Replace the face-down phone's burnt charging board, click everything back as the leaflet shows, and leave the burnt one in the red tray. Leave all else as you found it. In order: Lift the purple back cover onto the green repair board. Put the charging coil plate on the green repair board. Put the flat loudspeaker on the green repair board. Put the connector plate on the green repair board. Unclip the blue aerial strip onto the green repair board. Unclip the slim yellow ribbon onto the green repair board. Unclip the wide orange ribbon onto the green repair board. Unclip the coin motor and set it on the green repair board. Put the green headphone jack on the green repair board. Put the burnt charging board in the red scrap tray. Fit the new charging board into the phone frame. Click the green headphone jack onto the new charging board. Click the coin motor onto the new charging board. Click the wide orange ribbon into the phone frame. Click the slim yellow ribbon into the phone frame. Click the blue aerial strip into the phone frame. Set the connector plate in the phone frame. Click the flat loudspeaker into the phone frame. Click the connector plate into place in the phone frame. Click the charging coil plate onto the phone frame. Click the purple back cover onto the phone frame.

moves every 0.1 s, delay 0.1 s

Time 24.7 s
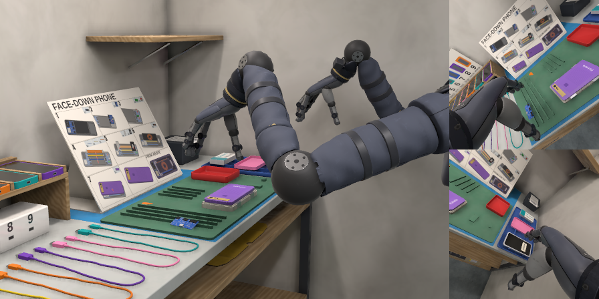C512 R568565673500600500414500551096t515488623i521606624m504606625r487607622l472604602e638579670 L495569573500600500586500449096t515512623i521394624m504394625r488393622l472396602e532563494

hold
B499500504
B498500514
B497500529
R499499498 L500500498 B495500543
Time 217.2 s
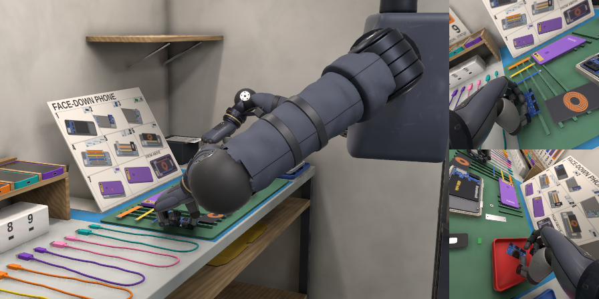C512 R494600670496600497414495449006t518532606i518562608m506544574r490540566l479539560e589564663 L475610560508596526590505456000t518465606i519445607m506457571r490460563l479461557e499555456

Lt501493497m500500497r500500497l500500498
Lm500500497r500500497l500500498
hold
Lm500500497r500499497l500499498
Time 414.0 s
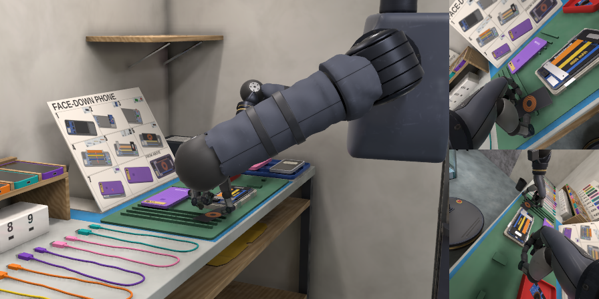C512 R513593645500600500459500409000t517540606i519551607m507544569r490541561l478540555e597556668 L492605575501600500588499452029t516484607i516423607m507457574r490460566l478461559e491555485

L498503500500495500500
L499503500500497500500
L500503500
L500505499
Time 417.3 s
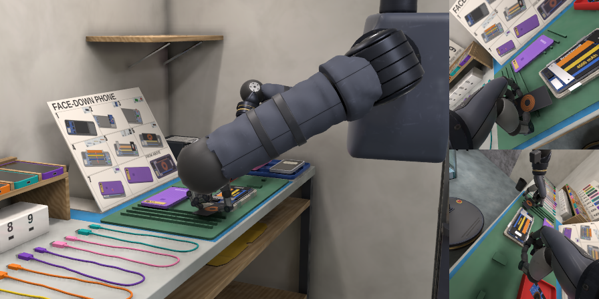C512 R513593645500600500459500409000t517540606i520551607m507544569r490541561l478540555e597556668 L492605575501600500590499457024t516480606i516427608m507455566r490459559l479459553e492556486

L501478501
L503478508500498500500
L506486516500497500500
L509493530500495500500
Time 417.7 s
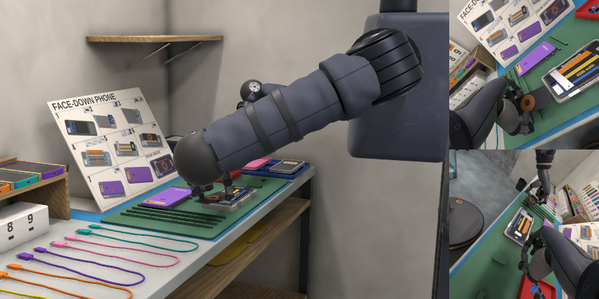C512 R513593645500600500459500409000t517540606i520551607m507544569r490541561l478540555e597556668 L493598577501600500591499458024t516480606i516427608m507455566r490459559l479459553e490553488

L513498542500493500500e508504549
L515500548500492500500e512503555
L516500547501492500500e515502553
L515503543501493500500e518502547
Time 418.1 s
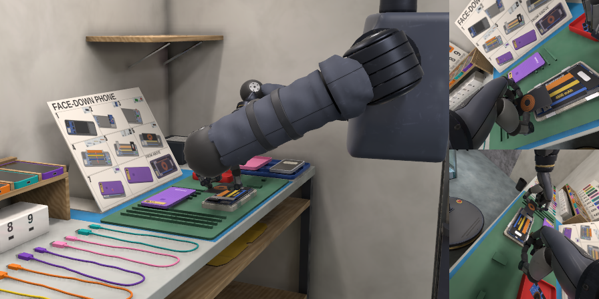C512 R513593645500600500459500409000t517540606i520551607m507544569r490541561l478540555e597556668 L499597597501600500595499469023t516480606i516427608m507455566r490459559l479459553e495554513

L513507538501494500500
L509512528501495500500
L505514517
L502513508
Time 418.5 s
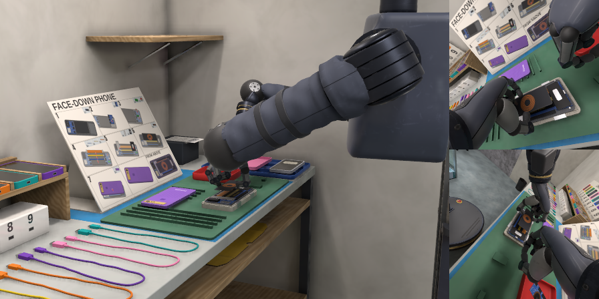C512 R513593645500600500459500409000t517540606i520551607m507544569r490541561l478540555e597556668 L503600609502600501597499476023t516480606i516427608m507455566r490459559l479459553e501555524

L501510502
hold
L500501499
hold
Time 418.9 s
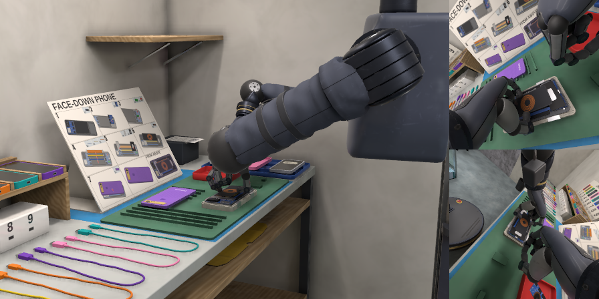C512 R513593645500600500459500409000t517540606i520551607m507544569r490541561l478540555e597556668 L503604610501600501597499476023t516480606i516427608m507455566r490459559l479459553e503557526

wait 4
L500501500500499500500
L499502499
L500502499
L500502500
hold
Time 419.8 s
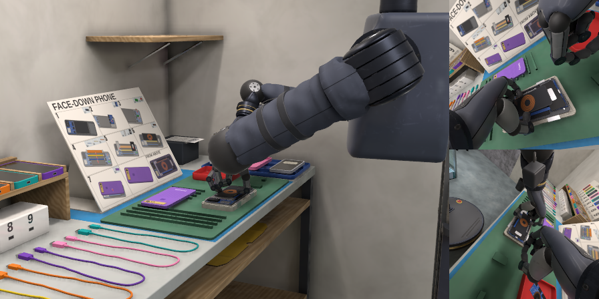C512 R513593645500600500459500409000t517540606i520551607m507544569r490541561l478540555e597556668 L503604610501600501597499476023t516480606i517427608m507455566r490459559l479459553e503557526

L500501500
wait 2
Rt501501499
L500500499t500497499i500503499
Lt500499500i500501500
Lt500501500i500499500
Lt499502500i500498500
Lt499504500i500496500
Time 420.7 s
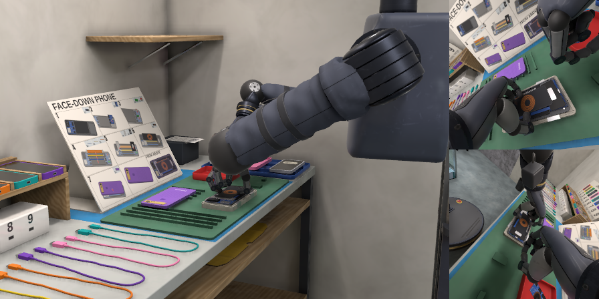C512 R513593645500600500459500409000t518539606i520551607m507544569r490541561l478540555e597556668 L503605610501600501597499477024t516480606i517427607m507455566r490459559l479459553e503558526

Lt499505501i499495500
Lt499506504i498494504m500501504r500500502l500501502
Lm500501505r500502503l500501504
Li499497503m500500506r500502503l500501504
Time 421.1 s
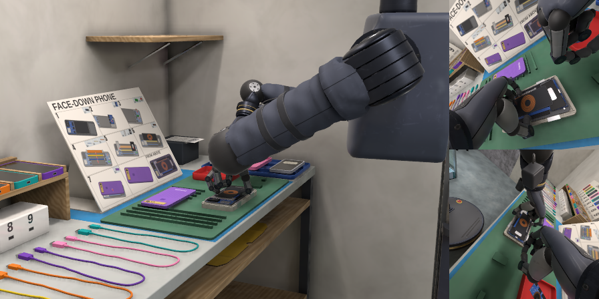C512 R513593645500600500459500409000t518539606i520551607m507544569r490541561l478540555e597556668 L503604610501600502597499477032t515486609i516422609m507456568r491459560l479460554e503558526

Lm500500504r500501503l500501504
L499502500t501502501i500497502m500500503l500500502
L499501500i500496502r500500502
Lr500500502l500500501
L500500500i499495502
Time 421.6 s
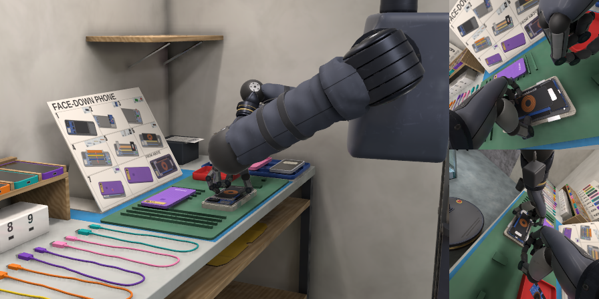C512 R513593645500600500459500409000t518539606i520551607m507544569r490541561l478540555e597556668 L503604610501600502597499476034t515487611i516421611m507456574r491461564l478461559e503557526

L499497500
L499493500r499499501
L499491500t500499500i500499500
L500493500i500502499
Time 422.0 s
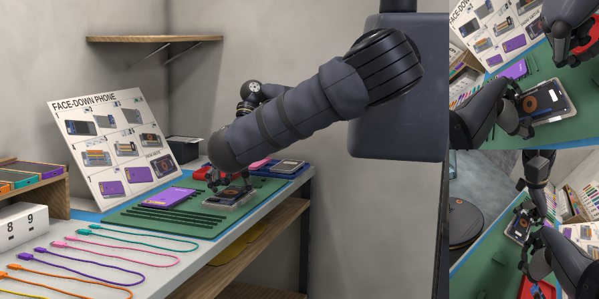C512 R513593645500600500459500409000t518539606i520551607m507544569r490541561l478540555e597556668 L503602610501600501597499477037t516488611i515416613m507456574r490460566l478461560e503557526

hold
L501499500i500502499l501500500
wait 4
L500500500t501493496i502508496
Lt501489495i502512496
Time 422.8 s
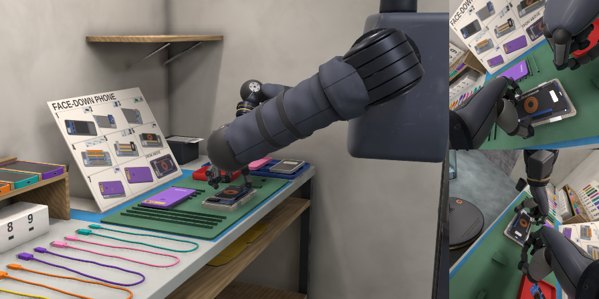C512 R513593645500600500459500409000t518539606i520551607m507544569r490541561l478540555e597556668 L503601610501600501597499477034t515487611i515419612m507456574r490460566l479461560e503556526

L500500501500500501500t501490496
L501500502t501491498i500506499
L501500502499500501500t501495500i500503500
L501500502t500503500i501503499r500500499l500500499
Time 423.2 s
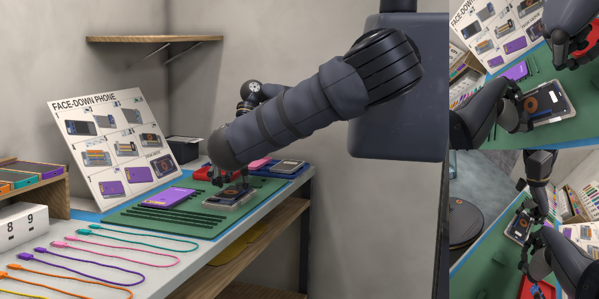C512 R513593645500600500459500409000t518539606i520551607m507544569r490541561l478540555e597556668 L503601611500600501597500477017t517475606i517431608m507456574r490460566l479461560e503556527

L501501501i501503500r501500500l500501500
L501502501500500501500t500499500i500502500l500501500
L501504501l500500501
L501505502l500499500
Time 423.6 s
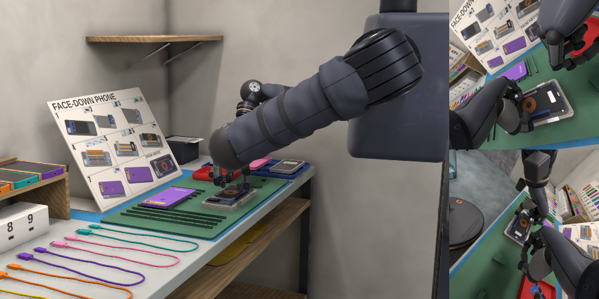C512 R513593645500600500459500409000t518539606i520551607m507544569r490541561l478540555e597556668 L503601611499600500597501476016t517477606i518434608m507456574r491460566l479462560e504556528

L500505501t500499499i500502499r499500500
L500504501t500496498i501506498m500500498r499500498l501500498e499498501
L500504500t500499500i500501500m499500500r499500500l501500500
L500504500500500501500i500498501m500500501
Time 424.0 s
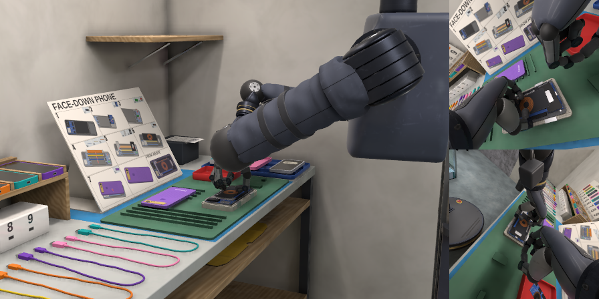C512 R513593645500600500459500409000t518539606i520551607m507544569r490541561l478540555e597556668 L504603612499600500597501477011t517472606i518437607m507456573r490460566l479461559e504556528

L500504499r500500501l500500501
L500503500m500500501
Rt500502499 Li499498501
L500503500t501501501
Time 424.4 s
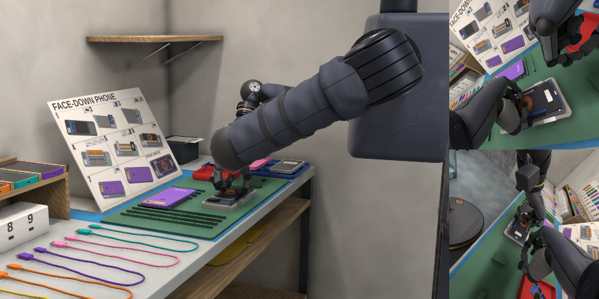C512 R513593645500600500459500409000t518539606i520551607m507544569r490541561l478540555e597556668 L504604612498600501597502476010t517471605i518436607m506457574r490460566l479461560e504556528

hold
Lt501501502
Li499497502
L500506499
L500509499t501502502
L499511499i499497502
L499513499t502503502i499497502
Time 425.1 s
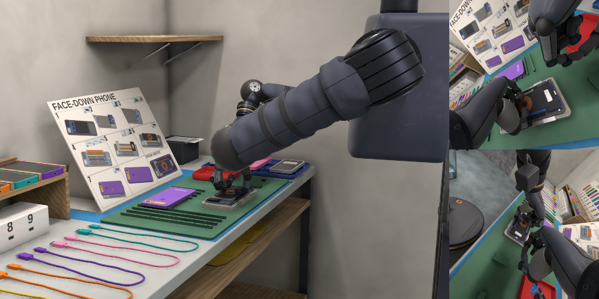C512 R513593645500600500459500409000t517539606i520551607m507544569r490541561l478540555e597556668 L504605612498600501597502476010t517470606i518435607m506457574r490460566l479461560e504557528

hold
Lt502503503
L499508499i499497503
L499505499t502504504i499496503
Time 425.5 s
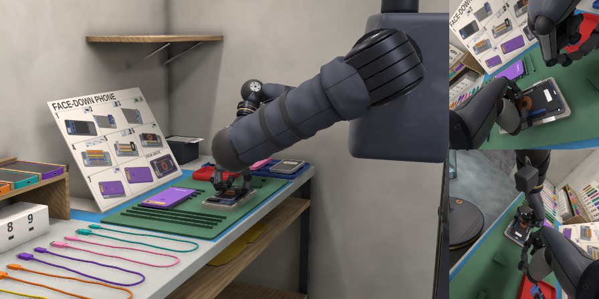C512 R513593645500600500459500409000t517539606i520551607m507544569r490541561l478540555e597556668 L504605612498600501597502476010t517471605i518435607m506457574r490460566l479461560e505557528

L499503499t502504504i499496503
L500502499t502504504i499496503
hold
L500503500
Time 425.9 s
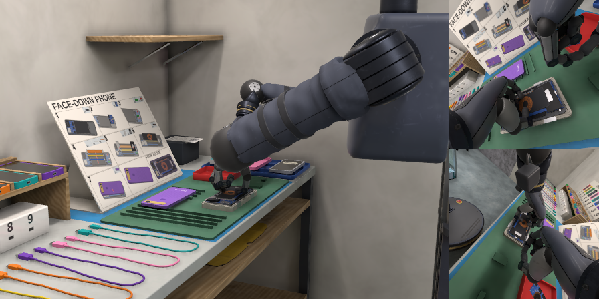C512 R513593645500600500459500409000t517539606i520551607m507544569r490541561l478540555e597556668 L504604612498600501597502476011t518471607i517434608m506457574r490460566l479461560e504557528

Lt501504502
hold
L500503500
L500500500i499498502
L500497499t501509502i499494501
L500495498500500499500t500517502i498484500
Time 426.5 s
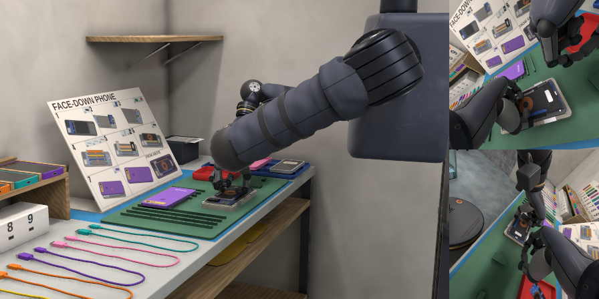C512 R513593645500600500459500409000t517539606i520551607m507544569r490541561l478540555e597556668 L504604612498600501597502476014t518474608i517433609m506457574r490460566l479461560e504557528

L499493496t497518502i498484502
L498493495501500498500t497508501i499492502
L498494496t497500500
Li500502500
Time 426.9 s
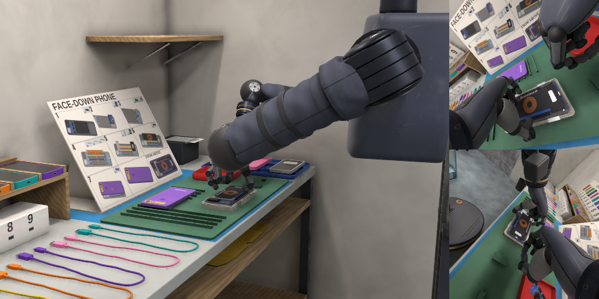C512 R513593645500600500459500409000t517539606i520551607m507544569r490541561l478540555e597556668 L503601611500600501597500477038t516490611i515417611m506457574r490460566l479461560e503556527

L500499499
hold
hold
hold
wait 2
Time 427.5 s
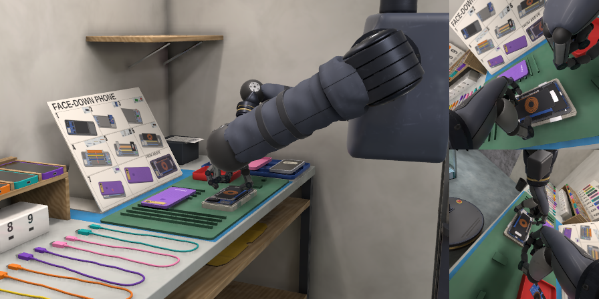C512 R513593645500600500459500409000t517539606i520551607m507544569r490541561l478540555e597556668 L503601610501600501597500476035t515488610i515419611m506457574r490460566l479461560e503556526

Lt500500502i500499502
Lt501504507i501494508m499499511
Lt502512512i503485513m499491532
Lt501519511i506480510m499463547
Lt498519506i506487505m501441537
Lt501512501i504496501m501455517
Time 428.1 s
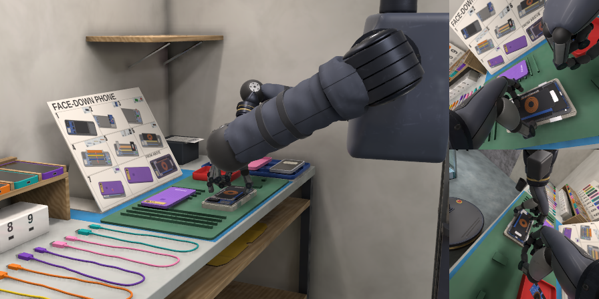C512 R513593645500600500459500409000t517539606i520551607m507544569r490541561l478540555e597556668 L503601610501600501597500476061t516500622i518402624m505446609r490460566l479461560e503556526

Lt499505499i503497499m501470502
Lm501487499
Li502497499
L500495500t500494501i501504500m500505500
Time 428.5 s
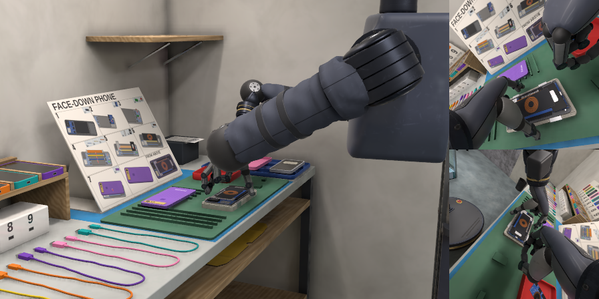C512 R513593645500600500459500409000t517539606i520551607m507544569r490541561l478540555e597556668 L503601610501600501597500476096t515512623i523397625m506397625r490460566l479461560e503556526

L500488500t500493501i501504500m500506500
L496485500i500502500m500505500
L488488500500501500500m500502500e491487498
L474493500500503500500i500496498e484478494
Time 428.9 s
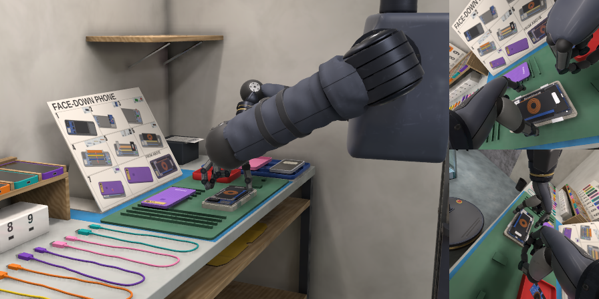C512 R513593645500600500459500409000t517539606i520551607m507544569r490541561l478540555e597556668 L502596610501600501597500476088t515505624i523405627m506400625r490460566l479461560e501553526

L459497500499506500500i500494498e482478489
L450499500499507500500t500495501m500503500r500500499l500500499e485484486
L448499500500507500500t500500501i500499498m500501500r500499500l501500500e488489487
L450500500500507500500t500501500r500500501e491491489
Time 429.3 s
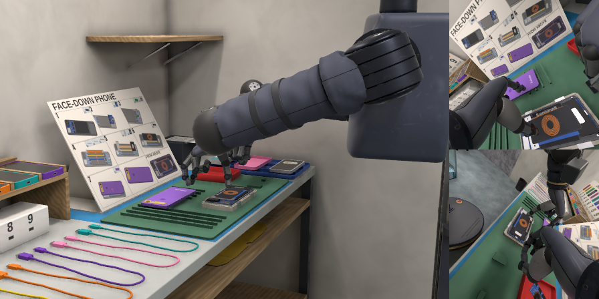C512 R513593645500600500459500409000t517539606i520551607m507544569r490541561l478540555e597556668 L487595610501600500595499469086t515504624i523404627m506402625r490460566l479461560e495547523

L453502500500506501500i501499498m500499500r500500501e494494492
L462504501501505501500e496496496
L475506500501504501500
L487506500
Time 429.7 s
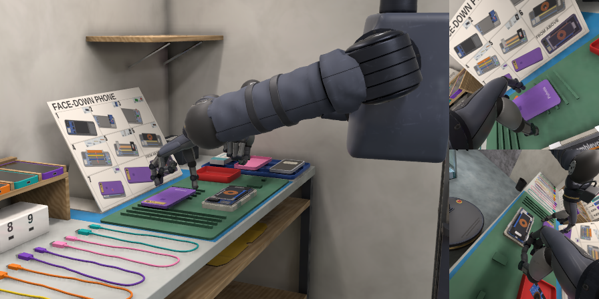C512 R513593645500600500459500409000t517539606i520551607m507544569r490541561l478540555e597556668 L468596611500600500592500461088t515505624i524402625m506402625r490460566l479461560e493544520

L495506500
L500504500500500500500
hold
hold
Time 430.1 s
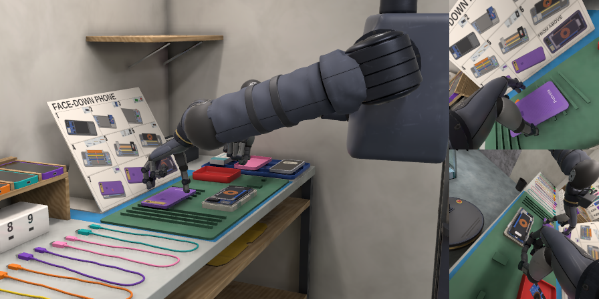C512 R513593645500600500459500409000t517539606i520551607m507544569r490541561l478540555e597556668 L464598611500600500591500459088t515505624i524402625m506402625r490460566l479461560e493544519

hold
hold
Ri500498499
hold
Rt500503499
Rt500502500
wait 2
L499506500
L499511500500501500500
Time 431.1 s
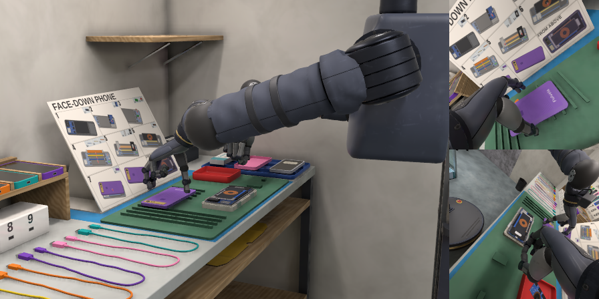C512 R513593645500600500459500409000t517539606i520551607m507544569r490541561l478540555e597556668 L464599611500600500591500459088t515505624i524402625m506402625r490460566l479461560e493544519

L500512500
L500509500
L500506500
L500504500
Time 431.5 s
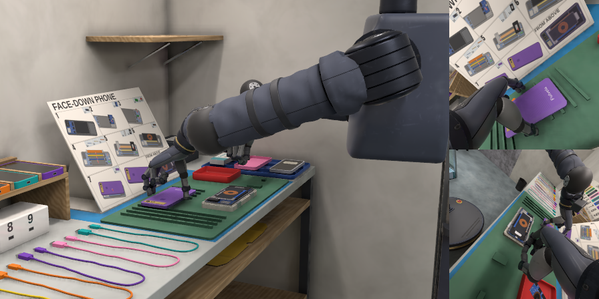C512 R513593645500600500459500409000t517539606i520551607m507544569r490541561l478540555e597556668 L464603611500600500591500459088t515505624i524402625m506402625r490460566l479461560e494546520

hold
hold
Lt500496500i500506500m500505500
Lt500488500i500514500m500513500
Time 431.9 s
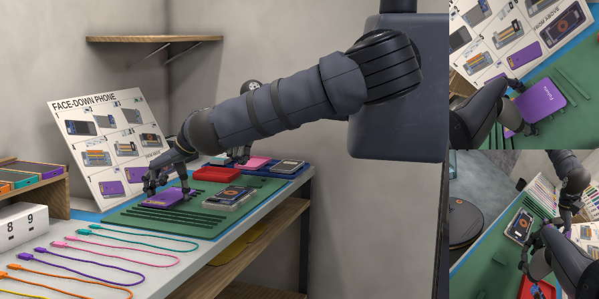C512 R513593645500600500459500409000t517539606i520551607m507544569r490541561l478540555e597556668 L464604611500600500591500459088t515505624i524402625m506402625r490460566l479461560e494547520

Lt500488500i500514500m500513500
Lt500489500i500507500m500511500
Ri500499500 Lt500494501i499502501m499500500r500500499l500500499
Lt501487501i499504501m500502500r500500497l500500498
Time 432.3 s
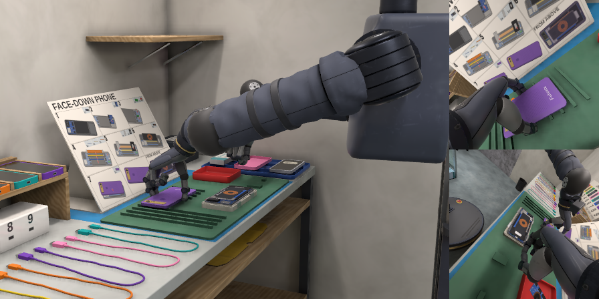C512 R513593645500600500459500409000t517539606i520551607m507544569r490541561l478540555e597556668 L464604611500600500591500458073t515499624i524412625m506412625r490460566l479461560e494547520

Ri500499499 Lt501481500i499508500m500505499l500500497
Lt501483500m500507499r500500497
Li499510500m500508499r500500497l501500497
Lt500484500r500500497
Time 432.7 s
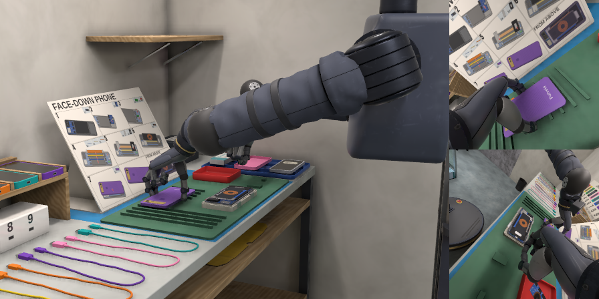C512 R513593645500600500459500409000t517540606i519551607m507544569r490541561l478540555e597556668 L464604611500600500591500459072t515497625i524411625m506410625r490460563l479461557e494547520

Lr500500497l501499498
Li500510500r500500497l500500498
hold
L500499500r500499497l500500498
L500497500
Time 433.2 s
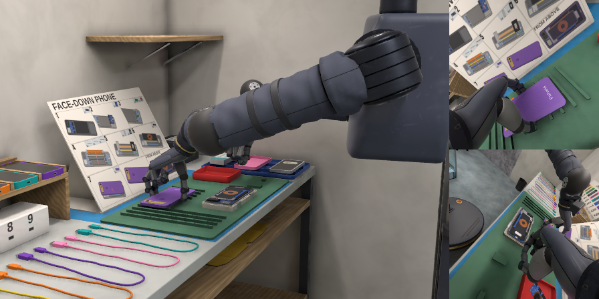C512 R513593645500600500459500409000t517540606i519551607m507544569r490541561l478540555e597556668 L464604611500600500591500459072t515497624i524411625m506411625r490460559l479461553e494547520

L500494500
L500492499r500499499l500499499
L500490499
L500489500
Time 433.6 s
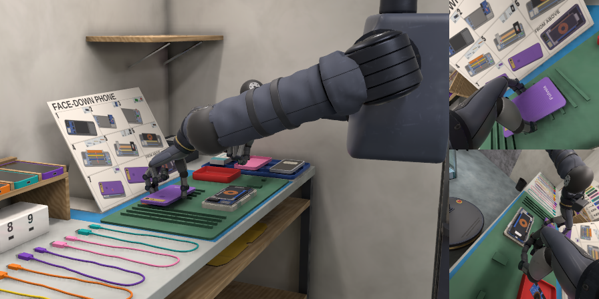C512 R513593645500600500459500409000t517540606i519551607m507544569r490541561l478540555e597556668 L464601611500600500591500458072t515497624i524411625m506411625r490459557l478460552e493546519

L500493500r499498499l500499499
hold
hold
L500495500t501480500i499511500m500509499
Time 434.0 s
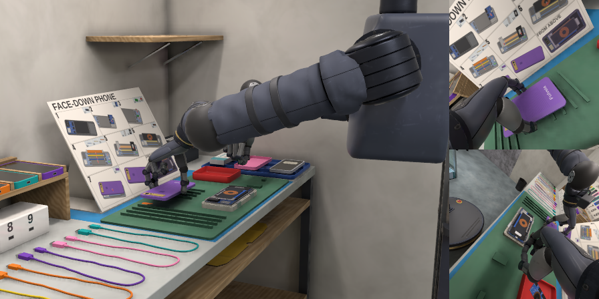C512 R513593645500600500459500409000t517540606i519551607m507544569r490541561l478540555e597556668 L464599611500600500591500459072t515497624i524411625m506411625r490457556l478458551e493545519

L502491500t502474499i499515500m500512499
L508490500t502473499m500513499
Ri500498499 L518494500t502472498i499516500e499497500
L533497501e501500501
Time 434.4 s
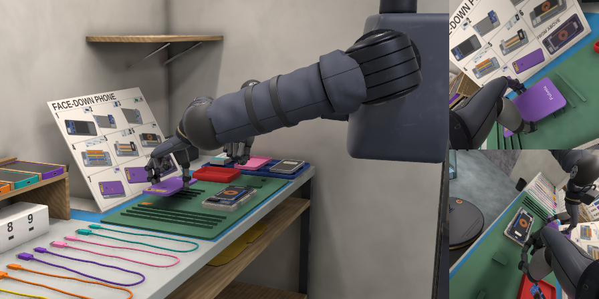C512 R513593645500600500459500409000t517540606i519551607m507544569r490541561l478540555e597556668 L468596611500600500591500459071t515497625i524411625m507411625r490457556l478458551e492544519

L546499502m499513498e504505504
L553500502e506508507
L553500502500499500500e508508510
L549502501e509508511
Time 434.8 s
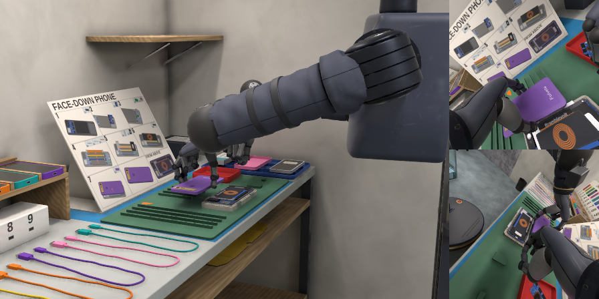C512 R513593645500600500459500409000t517540606i519551607m507544569r490541561l478540555e597556668 L486596612500600501591501459071t515497625i524412626m506411625r490457556l478458551e494546520

L544506501
L532509500
L520510500
L509509500
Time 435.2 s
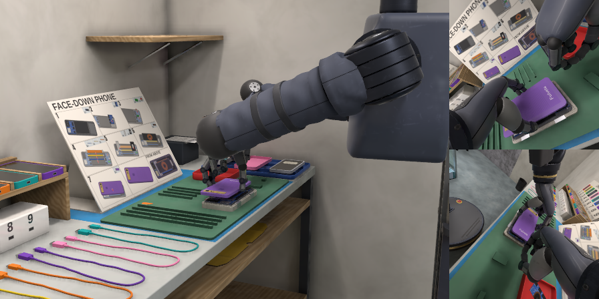C512 R513593645500600500459500409000t517540606i519551607m507544569r490541561l478540555e597556668 L503599612499600501591501459071t515497625i524412626m506411625r490457556l478458551e498551525

L503507500
L500504500
hold
hold
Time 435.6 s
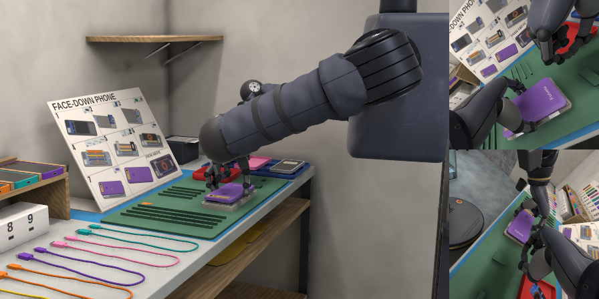C512 R513593645500600500459500409000t517540606i519551607m507544569r490541561l478540555e597556668 L503601612500600500591500459071t515497625i524412626m506411625r490457556l478458551e499552525

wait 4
L500500500
L500501500500499500500
L500502500
L500502500
L500502500
hold
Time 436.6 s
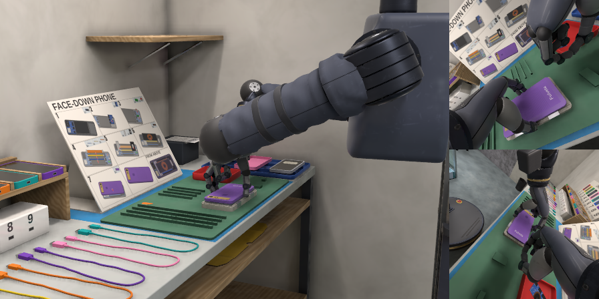C512 R513593645500600500459500409000t517540606i519551607m507544569r490541561l478540555e597556668 L503601612500600500592500460071t515497625i524412626m506411625r490457556l478458551e499552525

L500501499
hold
hold
L500501500
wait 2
Lt501485500i499508500m500506499
L500500500t500501500i500501500m500501500
L500499500t500501500i500498500m500499500
L500498500t500502500i500497500m500497500
L500494499t500503500i500496500m500496500
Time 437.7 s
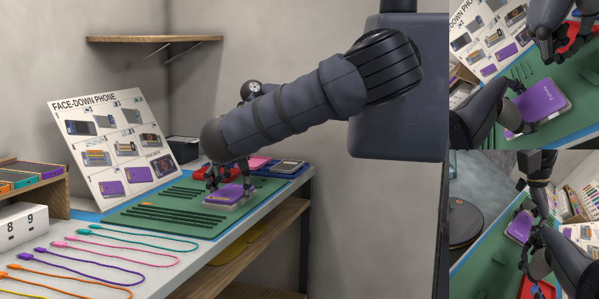C512 R513593645500600500459500409000t517540606i519551607m507544569r490541561l478540555e597556668 L503602612500600500592500460075t515500624i524410625m506410625r490457556l478458551e499552525

L500491499t500504500i500495500m500494500r500501502l500501501
Lt500502500i500496500r501503503l501503503
L501498500r500502506l501502505
Lr500501504
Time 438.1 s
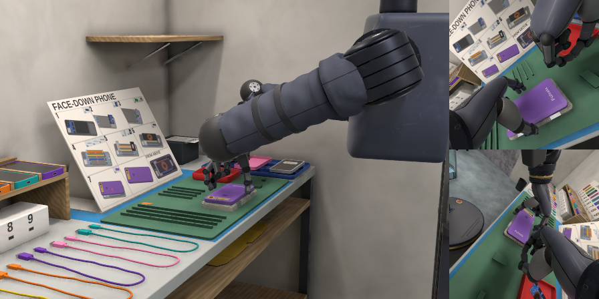C512 R513593645500600500459500409000t517540606i519551607m507544569r490541561l478540555e597556668 L503599612500600500592500460084t515503624i524405626m506404625r490459558l478461553e499551525

Ll500500502
L500499500r500500505l500500504
L500498500t500494501i499502500m500503500r500500504
L500497500t500496500i500503500m500504500r500500504
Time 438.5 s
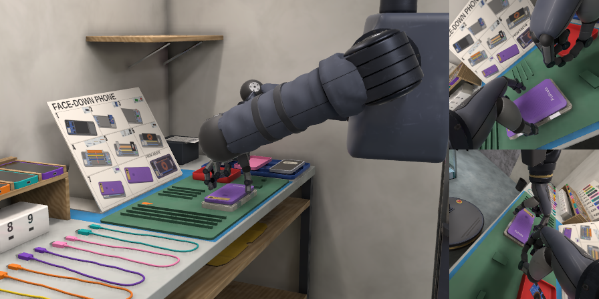C512 R513593645500600500459500409000t517540606i519551607m507544569r490541561l478540555e597556668 L503599612500600500592500460084t515503624i524404626m506404625r490460564l478461558e499551525

Lt500489500i500511500m500511500
Lt500490499i500511500m500512500
Lt500493500i500504500m500506500
Lt501486499i499506500m500507499r500500498l501500499
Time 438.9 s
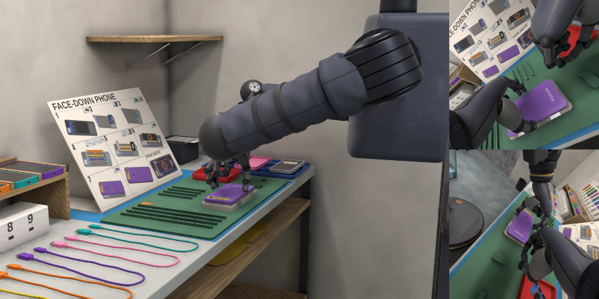C512 R513593645500600500459500409000t517540606i519551607m507544569r490541561l478540555e597556668 L503598612500600500592500460061t515491624i524415626m506416625r490460566l478461559e499551525

L500500499t500498500i500503500m500502500r500500499l501500500
L501500499500501500500t500490499i500506499m500506499r500500499
Lt499504500i500501500m500500501r500500501l500500501
hold
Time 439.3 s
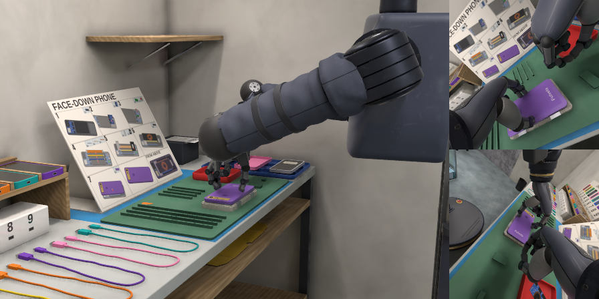C512 R513593645500600500459500409000t517540606i519551607m507544569r490541561l478540555e597556668 L504598612500600500592500460050t515485624i524419625m506419625r490460565l479461559e499551525

L500502500
L500503500t500502500i500499500m500499500
L500503500
L500502500
